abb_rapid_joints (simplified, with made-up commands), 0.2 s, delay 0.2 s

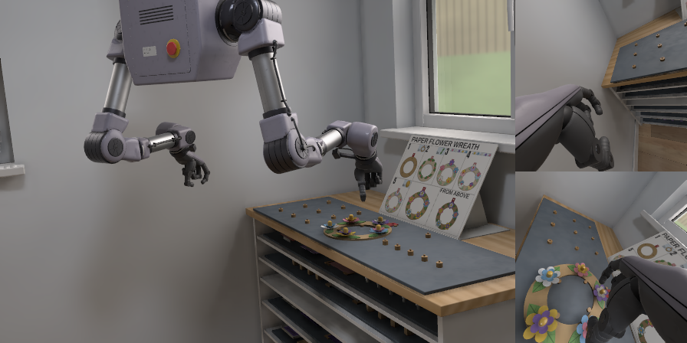R joints -10 14 109 26 -63 -21, 416 -298 127, 0 -1 -100, 92 39 0, 38, tips 15 10 116, 24 83 118, 5 44 74, -11 40 66, -27 38 59. L joints -31 1 125 -5 -58 11, 306 290 149, 0 0 -100, -99 -14 0, 23, tips 15 -20 108, 23 -73 109, 5 -43 74, -11 -40 66, -27 -37 59. Torso joints 654. Base. Camera -1202 -1167 519, 78 61 -16, 61 -79 -7
T_ROB_R: MoveAbsJ [-10.4,14.4,108.6,26.5,-62.8,-20.9], v10, fine, tool0;
T_ROB_R: g_MoveTo 38.4;
T_ROB_R: Set_thumb [15.1,10.0,115.8];
T_ROB_R: Set_index [24.0,83.2,117.6];
T_ROB_R: Set_middle [5.0,43.5,74.4];
T_ROB_R: Set_ring [-11.3,39.8,65.9];
T_ROB_R: Set_little [-27.1,38.1,59.3];
T_ROB_L: MoveAbsJ [-30.8,1.4,124.7,-5.2,-57.6,10.8], v10, fine, tool0;
T_ROB_L: g_MoveTo 23.5;
T_ROB_L: Set_thumb [14.9,-19.9,108.2];
T_ROB_L: Set_index [23.3,-73.5,109.4];
T_ROB_L: Set_middle [5.0,-43.2,73.7];
T_ROB_L: Set_ring [-11.3,-39.8,65.9];
T_ROB_L: Set_little [-27.0,-37.2,59.3];
Set_torso [654.4];
Set_base [0.0,0.0,0.0];

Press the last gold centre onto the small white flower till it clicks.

T_ROB_R: MoveAbsJ [-17.4,13.0,116.7,18.7,-62.2,-10.7], v200, fine, tool0;
T_ROB_R: g_MoveTo 38.9;
T_ROB_R: Set_thumb [15.1,9.1,116.6];
T_ROB_R: Set_index [23.6,83.5,116.9];
T_ROB_R: Set_middle [5.0,43.7,73.7];
T_ROB_R: Set_ring [-11.4,39.7,65.9];
T_ROB_R: Set_little [-27.3,38.1,58.7];
T_ROB_L: MoveAbsJ [-30.8,1.3,124.7,-5.4,-57.5,10.7], v10, fine, tool0;
T_ROB_L: g_MoveTo 23.3;
T_ROB_L: Set_thumb [14.9,-19.7,108.2];
T_ROB_L: Set_index [23.1,-73.1,109.3];
T_ROB_L: Set_middle [5.0,-43.2,73.5];
T_ROB_L: Set_ring [-11.5,-39.7,65.4];
T_ROB_L: Set_little [-27.2,-37.1,59.4];
